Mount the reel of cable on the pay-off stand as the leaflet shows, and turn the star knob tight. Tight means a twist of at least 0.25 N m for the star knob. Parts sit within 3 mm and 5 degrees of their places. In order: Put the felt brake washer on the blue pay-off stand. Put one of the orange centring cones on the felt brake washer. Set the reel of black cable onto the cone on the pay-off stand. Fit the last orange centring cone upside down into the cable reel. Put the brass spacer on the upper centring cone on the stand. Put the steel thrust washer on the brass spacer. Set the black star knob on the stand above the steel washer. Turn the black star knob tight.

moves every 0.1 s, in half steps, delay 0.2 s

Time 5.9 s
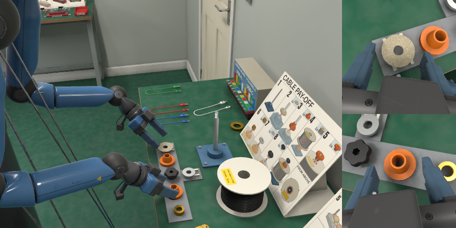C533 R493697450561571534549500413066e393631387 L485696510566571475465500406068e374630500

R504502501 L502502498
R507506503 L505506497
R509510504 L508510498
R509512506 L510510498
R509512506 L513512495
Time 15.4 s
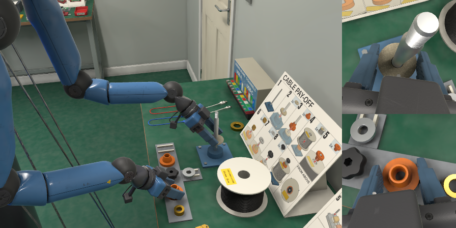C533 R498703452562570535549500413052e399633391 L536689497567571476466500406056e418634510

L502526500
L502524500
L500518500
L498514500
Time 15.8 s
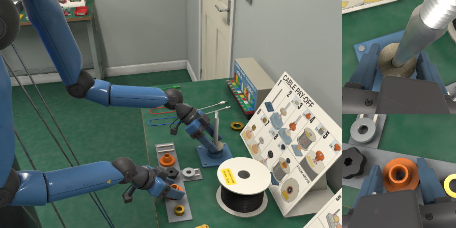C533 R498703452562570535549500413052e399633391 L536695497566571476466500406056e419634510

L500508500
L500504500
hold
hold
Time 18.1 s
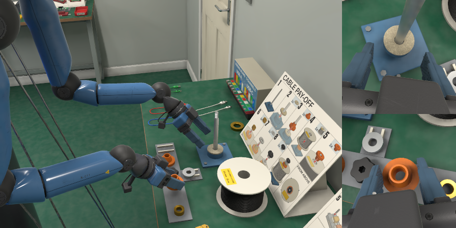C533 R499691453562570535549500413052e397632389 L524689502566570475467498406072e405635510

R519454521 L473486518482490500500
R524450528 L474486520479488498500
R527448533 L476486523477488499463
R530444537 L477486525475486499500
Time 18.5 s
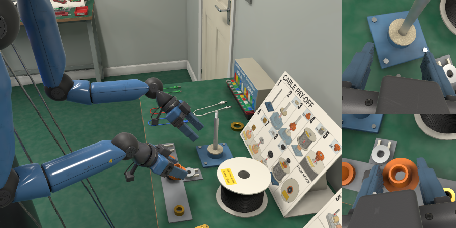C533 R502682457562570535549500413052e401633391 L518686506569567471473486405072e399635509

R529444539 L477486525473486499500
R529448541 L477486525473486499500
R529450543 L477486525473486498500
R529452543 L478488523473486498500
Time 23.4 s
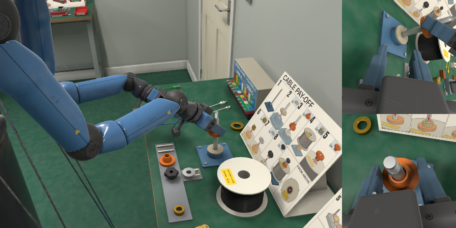C533 R536679499562570535549500413052e441630424 L503677523582542461501431428035e391634502

R498534500
R498532500
R500530500
R500528500
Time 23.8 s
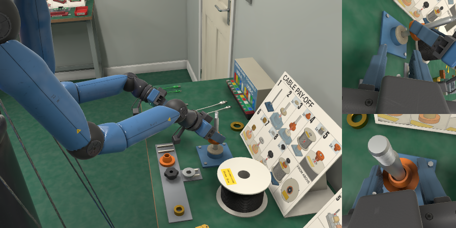C533 R536687499562570535549500413052e442629425 L503677523582542461501431428035e391634502

R500524500
R500520500
R500516500
R498514500
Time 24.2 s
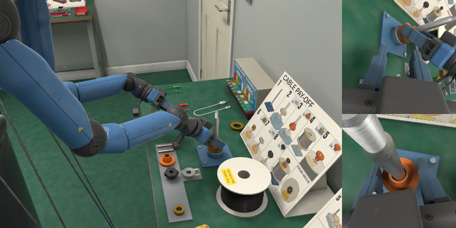C533 R536693499562570535549500413052e443628427 L503677523582542461501431428035e391634502

R498510498
R500504500
hold
hold
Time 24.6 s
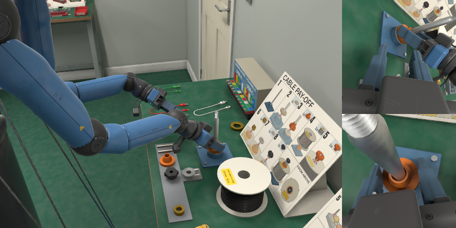C533 R536695499562570535549500413052e443628427 L503677523582542461501431428035e391634502

hold
R500500498500500500520
hold
hold
hold
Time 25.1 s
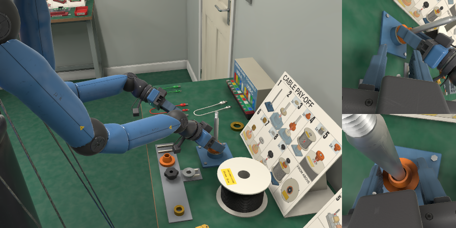C533 R536695499562570535549500413059e444628427 L503677523582542461501431428035e391634502

hold
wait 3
R494494499
R487488497
R482484494
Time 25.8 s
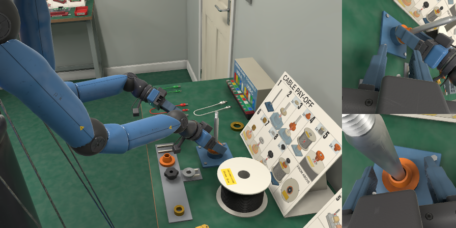C533 R535695499562570535549500413072e443628427 L503677523582542461501431428035e391634502

R476480491
R473476487
R472474483
R474474485
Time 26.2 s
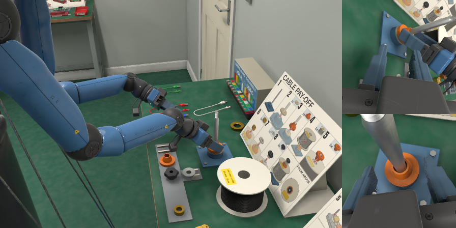C533 R531691498562570535549500413072e438631422 L503677523582542461501431428035e391634502

R480476484
R486478481502500500500
R489478476504502501500
R491476469508502500500 L500498498
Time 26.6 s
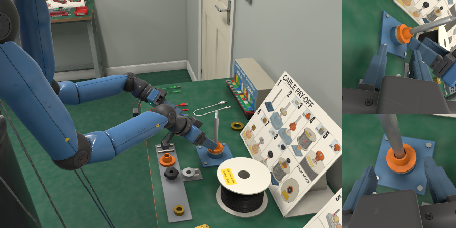C533 R526685494562570535549500413072e432633417 L503677523582542461501431428035e391634502

R494474462513504501500 L501496494496498501500
R492474455517506503500 L499494488494498499500
R492472451521506502463 L500494482491498498500
R491472449523506501500 L501492477487498499500
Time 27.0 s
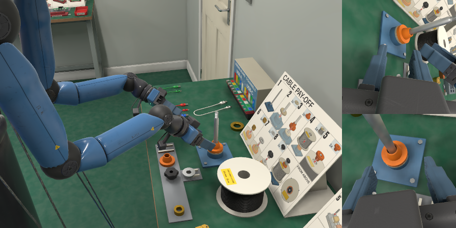C533 R524680487562568539547508412072e426635410 L503677523582542461502429429035e390634502

R491472449525508501500 L501490475484498499500
R492476444527508502500 L502490473482496500500
R496478442527508502500 L505492466481496498500
R498480441527506502500 L504490462481496498500
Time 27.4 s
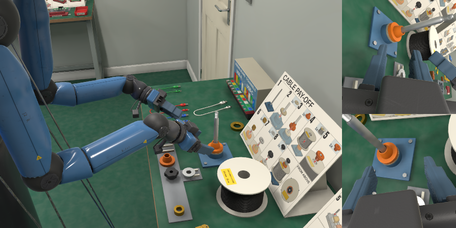C533 R522674475563561548542524413058e416635402 L503675518583537458503422437035e388634501

R496484444527506502500 L503488458479496498500
R497488446525506503500 L505486458477498499500
R499488449526504505500 L508488460477498499500
R504490450526502505500 L510488461477496497500
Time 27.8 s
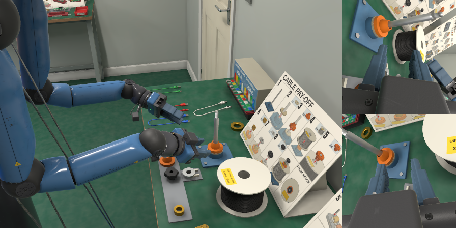C533 R521670462565552556537543418035e408635399 L504673509585529456504414450035e385634502

R506494450526502505500 L510486459479496496500
R508494449528502508500 L510490459479496498500
R509494447529500510500 L508492461479496498500
R515494446531500512500 L507490466481498498500
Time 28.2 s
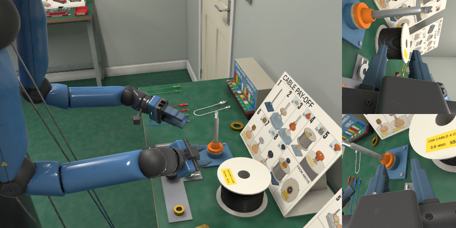C533 R521668450564542564534560427035e405635401 L506670500586520454503406465035e383633504

R519496447531500512500 L506488468483498497500
R520496449532498514500 L508490470487500499500
R522494448532498514500 L510494469489500498500
R523496452530498514500 L512496471489500498500
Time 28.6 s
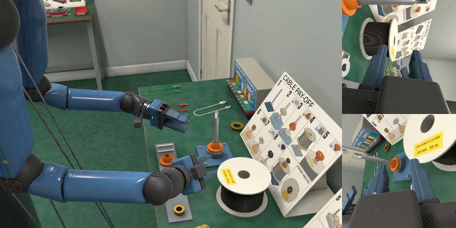C533 R524667439560531573528578444035e412635403 L508668492587513453503402479035e383633506

R524498458530498514500 L517496472492500500500
R525496464528496515500 L525494472492500500500
R528496468523496513500 L535494470491500498500
R529496473521498512500 L539496471493500497500
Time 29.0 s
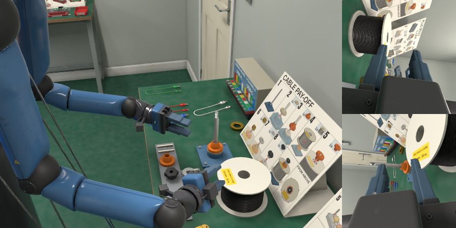C533 R529666428556519581520592465035e423635401 L511667486588509453502401486035e386634508

R528496480519498512500 L541496471494500499500
R528496486517496511500 L539496473492500500500
R531498491514496509500 L539496473494500499500
R535498493514498509500 L540496475494500499500
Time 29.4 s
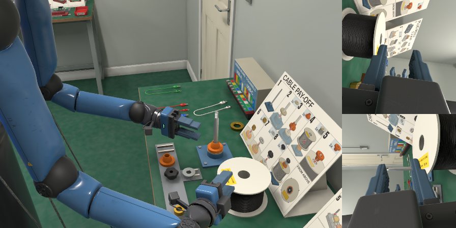C533 R535665423553510584512597481035e434634397 L520666479588505452501400492035e395635510

R537496492512496510500 L542494477494500499500
R540498494512496508500 L541496481496500499500
R540500496512496508500 L537496482496500499500
R538500496509498506500 L532498485
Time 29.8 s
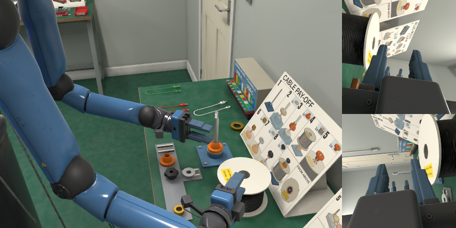C533 R543665421550505587505599492035e446630393 L529665474588502452500400497035e404635509

R534496495508498507500 L526500488498500500500
R522496497 L517498492498500500500
R514498497502498502500 L509496496
R506500499 L504498497
